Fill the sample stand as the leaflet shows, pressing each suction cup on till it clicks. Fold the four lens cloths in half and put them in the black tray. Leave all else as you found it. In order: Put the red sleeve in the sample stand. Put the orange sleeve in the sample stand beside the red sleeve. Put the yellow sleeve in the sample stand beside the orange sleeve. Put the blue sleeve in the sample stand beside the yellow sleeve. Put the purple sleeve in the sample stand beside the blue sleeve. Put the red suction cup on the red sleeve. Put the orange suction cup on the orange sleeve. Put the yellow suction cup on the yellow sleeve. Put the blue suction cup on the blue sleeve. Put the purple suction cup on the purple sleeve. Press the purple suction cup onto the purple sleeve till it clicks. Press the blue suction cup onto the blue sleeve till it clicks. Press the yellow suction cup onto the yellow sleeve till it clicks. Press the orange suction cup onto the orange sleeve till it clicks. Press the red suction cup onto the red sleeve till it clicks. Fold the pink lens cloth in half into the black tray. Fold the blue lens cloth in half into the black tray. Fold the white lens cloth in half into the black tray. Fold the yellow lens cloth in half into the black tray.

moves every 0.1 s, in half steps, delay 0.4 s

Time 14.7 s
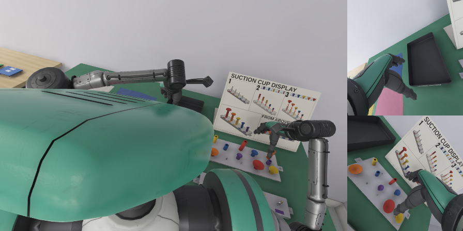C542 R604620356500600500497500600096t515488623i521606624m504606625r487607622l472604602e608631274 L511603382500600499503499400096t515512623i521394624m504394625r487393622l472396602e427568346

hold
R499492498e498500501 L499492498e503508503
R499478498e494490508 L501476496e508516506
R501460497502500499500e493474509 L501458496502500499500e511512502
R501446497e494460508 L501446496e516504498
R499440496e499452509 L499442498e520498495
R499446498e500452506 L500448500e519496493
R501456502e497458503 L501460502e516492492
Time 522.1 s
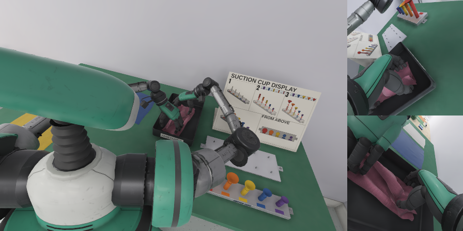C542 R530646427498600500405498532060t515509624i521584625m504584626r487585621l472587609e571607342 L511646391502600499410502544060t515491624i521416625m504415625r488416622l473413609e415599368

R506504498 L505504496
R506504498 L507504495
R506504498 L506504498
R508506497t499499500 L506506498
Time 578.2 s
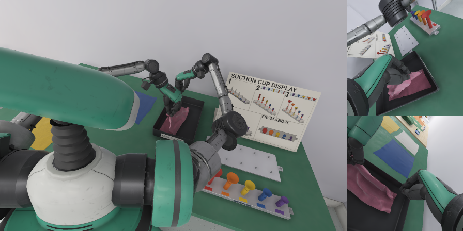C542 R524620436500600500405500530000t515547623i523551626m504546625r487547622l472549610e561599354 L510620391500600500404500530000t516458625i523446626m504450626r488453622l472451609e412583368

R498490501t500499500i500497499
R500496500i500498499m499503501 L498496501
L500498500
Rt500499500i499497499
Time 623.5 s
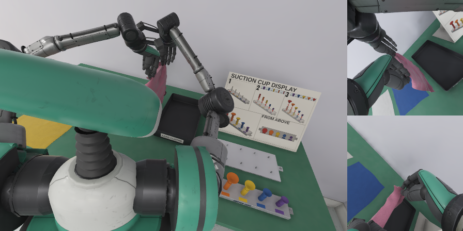C542 R498585441500600500506500600000t515544624i521557625m504552626r488549622l472552609e546583365 L487585407500600500447500415000t514465623i520452625m504457624r488453622l472452609e397558355

hold
R504506499 L504506499
R509516497 L509516497
R517530494 L519530493
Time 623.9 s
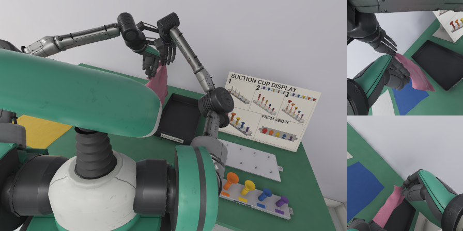C542 R498585441500600500506500600000t515544624i521557625m504552626r488549622l472552609e546583365 L487585407500600500447500415000t514465623i520452625m504457624r488453622l472452609e397558355

R526540491 L527540493
R537542489 L537542489
R544538487500498500500 L544538487
R550532485 L550532485500502500500
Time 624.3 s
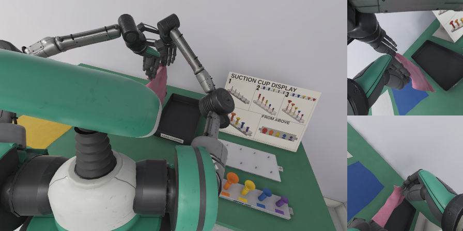C542 R498586441500600500506500600000t515544624i521557625m504552626r488549622l472552609e547584365 L488586407500600500447501415000t514465623i520452625m504457624r488453622l472452609e397558356

R553528483498496501500 L551530482e541500507
R553526483 L553526481500504500500e542498504
R555524483500496500500 L555524483
R555522483 L555522483500504500500
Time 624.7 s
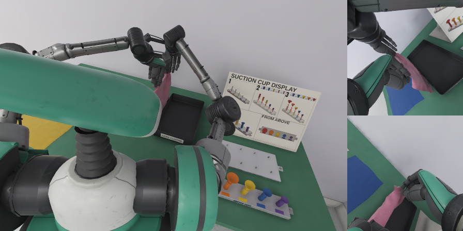C542 R505595439500600500505500600000t515544624i521557625m504552626r488549622l472552609e555590362 L495595405500600500447500415000t514465623i520452625m504457624r488453622l472452609e401560358

R555520483500496500500 L555520483
R555520483e542508464 L555520481500504500500
R553518483 L553520483
R551518482500498500500 L553518483
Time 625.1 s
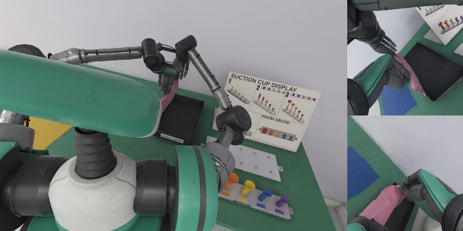C542 R516600435500600500503500600000t515544624i521557625m504552626r488549622l472552609e565595356 L506600401500600500445500416000t514465623i520452625m504457624r488453622l472452609e409561359

R549518483 L552518484
R550516485 L550516485
R548516485 L545516484e542502492
R542514487 L542514485
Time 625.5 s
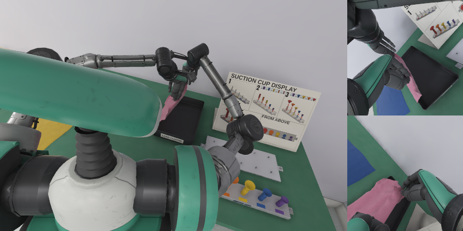C542 R528605432500600500501500600000t515544624i521557625m504552626r488549622l472552609e574598349 L517605398500600500443500418000t514465623i520452625m504457624r488453622l472452609e419562359

R538514489 L536514487
R533512491 L533514491
R528514490 L528514490
R521510493 L521508493
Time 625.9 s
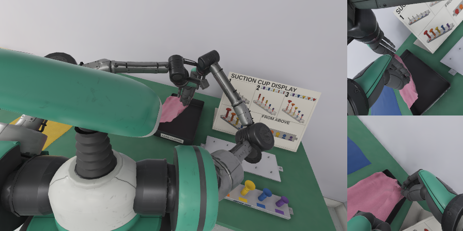C542 R538608428500600500500500600000t515544624i521557625m504552626r488549622l472552609e581600342 L527609395500600500443499418000t514465623i520452625m504457624r488453622l472452609e429564358

R513504495 L511504496
L506502498
R500500500
hold
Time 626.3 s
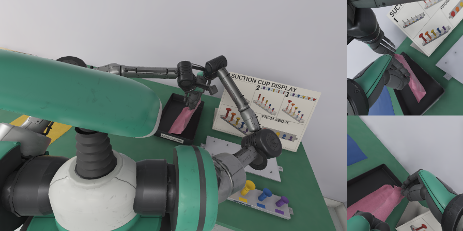C542 R545612426500600500500500600000t515544624i521557625m504552626r488549622l472552609e585601336 L534612392500600500443499418000t514465623i520452625m504457624r488453622l472452609e436565357

hold
hold
hold
hold
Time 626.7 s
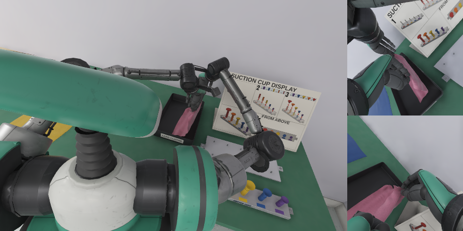C542 R547612426500600500500500600000t515544624i521557625m504552626r488549622l472552609e585601335 L536612392500600500443500418000t514465623i520452625m504457624r488453622l472452609e437566357

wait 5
R494494500 L494494500
R488486502 L486486503
R477474506 L475474507
R465466510 L467466509
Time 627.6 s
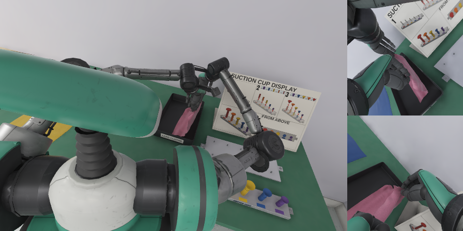C542 R547612426500600500500500600000t515544624i521557625m504552626r488549622l472552609e585601335 L536612392500600500443500418000t514465623i520452625m504457624r488453622l472452609e437566357

R460460512 L460460512
R458458513e471480538 L457458511e462478501
R458458513 L457460511
R457460511500502500500 L456460513500500500500
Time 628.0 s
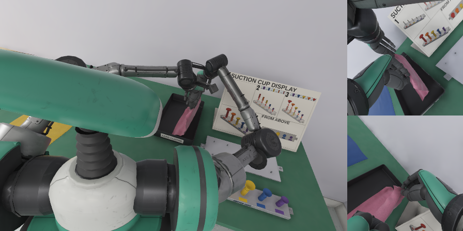C542 R543609427500600500500500600000t515544624i521557625m504552626r488549622l472552609e584600337 L533609393500600500443500418000t514465623i520452625m504457624r488453622l472452609e435565357

R453468512 L454466514
R450470515500504500500 L450468515500498500500
R448472516500504500500 L448472516500496500500
R448472516500504500500 L446474515500494500500
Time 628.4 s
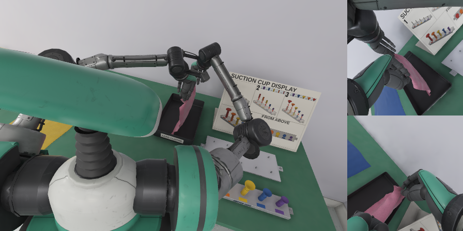C542 R535600429500600500500500600000t515544624i521557625m504552626r488549622l472552609e578597345 L524601396500600500443500418000t514465623i520452625m504457624r488453622l472452609e427561357

R450474513500504500500 L450474513e460488495
R454476514502504499500 L453476512500496500500
R463482511 L465482510
R477488506500502500500 L477488506
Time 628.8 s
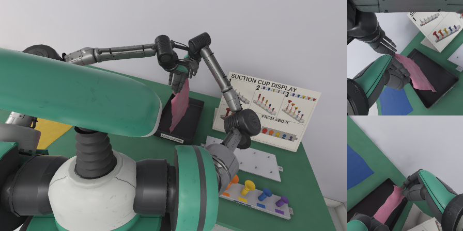C542 R525594433500600500503500600000t515544624i521557625m504552626r488549622l472552609e570594353 L514594399500600500445501417000t514465623i520452625m504457624r488453622l472452609e419559358

R491494503 L491494503
hold
hold
hold
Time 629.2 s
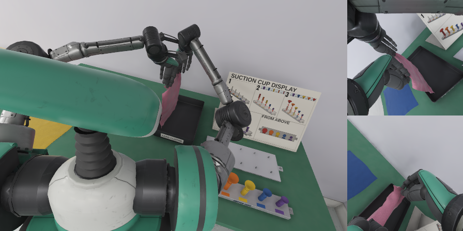C542 R516590435500600500505500600000t515544624i521557625m504552626r488549622l472552609e562590358 L505590402501600500447501415000t514465623i520452625m504457624r488453622l472452609e411558357

hold
hold
hold
hold
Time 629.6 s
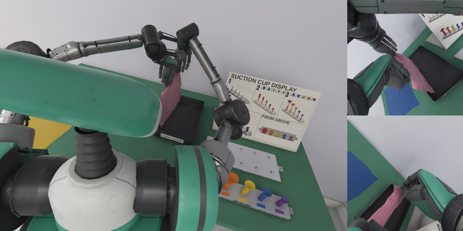C542 R515590436500600500506500600000t515544624i521557625m504552626r488549622l472552609e561589359 L505590402500600500447501415000t514465623i520452625m504457624r488453622l472452609e410558357

hold
hold
hold
hold
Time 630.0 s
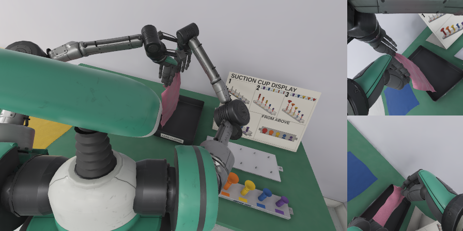C542 R515590436500600500506500600000t515544624i521557625m504552626r488549622l472552609e561589359 L505590402500600500447500415000t514465623i520452625m504457624r488453622l472452609e410558357

hold
hold
hold
hold
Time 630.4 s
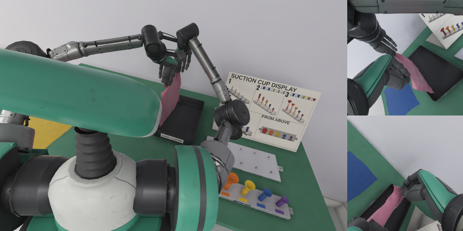C542 R515590436500600500506500600000t515544624i521557625m504552626r488549622l472552609e561589359 L505590402500600500447501415000t514465623i520452625m504457624r488453622l472452609e410558357

hold
hold
hold
hold
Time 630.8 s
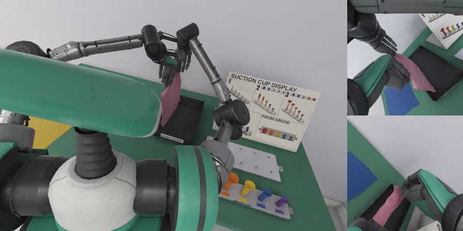C542 R515590436500600500506500600000t515544624i521557625m504552626r488549622l472552609e561589359 L505590402500600500447501415000t514465623i520452625m504457624r488453622l472452609e410558357

hold
hold
hold
hold
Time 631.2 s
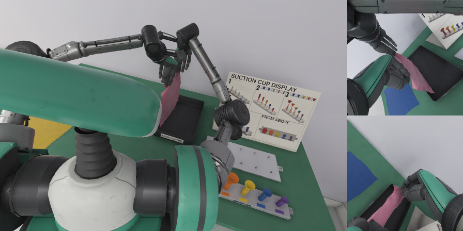C542 R515590436500600500506500600000t515544624i521557625m504552626r488549622l472552609e561589359 L505590402500600500447501415000t514465623i520452625m504457624r488453622l472452609e410558357

R492494501 L492492501
R482488504 L484486502
R469476509 L468476507500498500500
R457470511 L457470511498498501500
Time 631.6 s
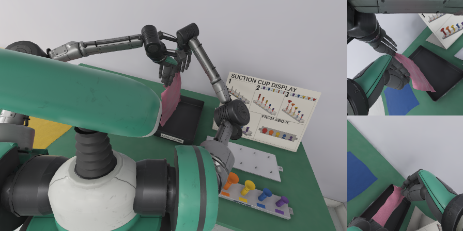C542 R515590436500600500506500600000t515544624i521557625m504552626r488549622l472552609e561589359 L505590402500600500447501415000t514465623i520452625m504457624r488453622l472452609e410558357

R450476513502500499500 L450474513
R448490516 L450488513
R452504515e468490511 L454504514e460504495
R458516513e475496509 L458516513
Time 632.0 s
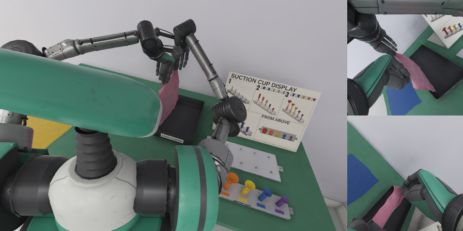C542 R511587437500600499506501600000t515544624i521557625m504552626r488549622l472552609e558588361 L500587403500600500448500415000t514465623i520452625m504457624r488453622l472452609e408557357

R473528507 L473528507
R489538504 L488538502
R508542497 L508544497
R525542493501498502500 L523542494
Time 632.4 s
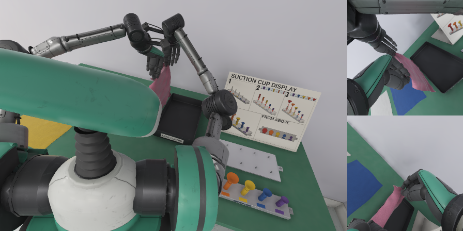C542 R501585440500600500506500600000t515544624i521557625m504552626r488549622l472552609e549584364 L490585406500600500448500415000t514465623i520452625m504457624r488453622l472452609e401558356

R538538489 L537538489500502500500
R544534487500498500500 L545534484
R547532483500498500500 L547534483501502502500
R547532483500498500500 L546532486501502502500e534500505
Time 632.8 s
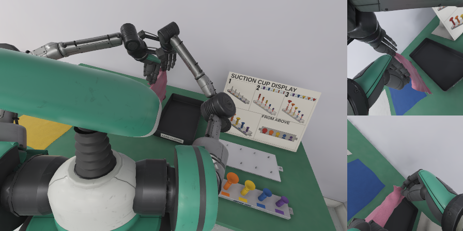C542 R499593441500600500506500600000t515544624i521557625m504552626r488549622l472552609e549587364 L489593407500600500448500415000t514465623i520452625m504457624r488453622l472452609e396561357

R546534486500498500500 L546534486500502500500
R544536487500496500500 L546534486499504498500
R542538487 L542538487
R542538487498496501500 L542538487500504500500
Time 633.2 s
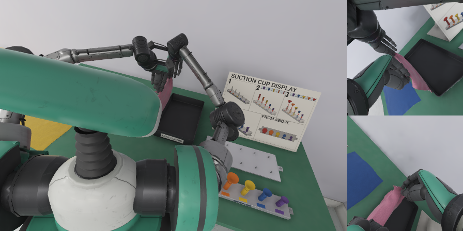C542 R508601438500600501504499600000t515544624i521557625m504552626r488549622l472552609e558594360 L498601404499600500447499415000t514465623i520452625m504457624r488453622l472452609e402563359

R542536487e538512470 L542536487
R544532487500498500500 L542534485
R546528486 L543530485e534506501
R545524484 L546524486
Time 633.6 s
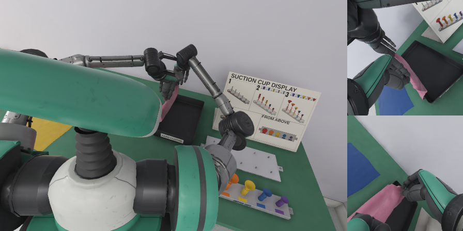C542 R517608435500600501502499600000t515544624i521557625m504552626r488549622l472552609e567599355 L507608401500600499445499417000t514465623i520452625m504457624r488453622l472452609e409564360

R545522484 L548522485e541516502
R546520486 L545524484e539528508
R542518487 L544518487e537522504
R540516488 L540514488
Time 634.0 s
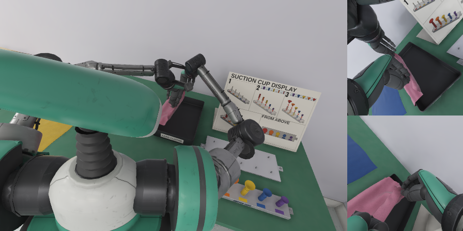C542 R527615432500600501500499600000t515544624i521557625m504552626r488549622l472552609e575602348 L516615398499600499444499417000t514465623i520452625m504457624r488453622l472452609e416567361

R538510489 L538508489
R538506489499500498500e519492470 L536508487
R534508488 L536508487
R532508489 L534508488
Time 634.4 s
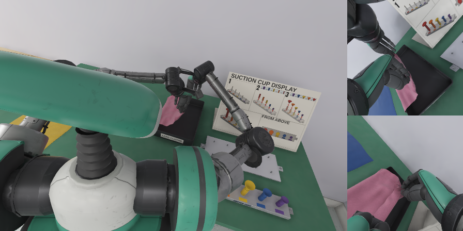C542 R536619429499600501501499600000t515544624i521557625m504552626r488549622l472552609e581604341 L525619395499600499444499417000t514465623i520452625m504457624r488453622l472452609e425571362

R528508490 L528510490
R525504493 L523504494
R515502495 L516500497
R509500497 L511500494
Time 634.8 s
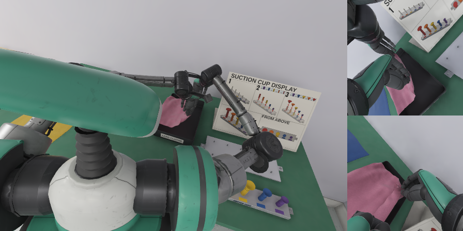C542 R543621427500600500500500600000t515544624i521557625m504552626r488549622l472552609e585603335 L533621393499600499444499417000t514465623i520452625m504457624r488453622l472452609e433571360

R504498499
hold
hold
hold
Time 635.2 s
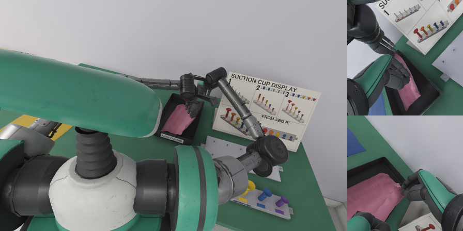C542 R548622425500600500500500600000t515544624i521557625m504552626r488549622l472552609e587602331 L537622392499600499444499417000t514465623i520452625m504457624r488453622l472452609e438573359

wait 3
R500502500 L498502501
R498508501 L499508503
R497516503 L498518505502500499500
R495522504498502501500 L498524505e496520508
R496528506 L494528506e491532512
R493528505500502500500 L490530508500498500500e493530511
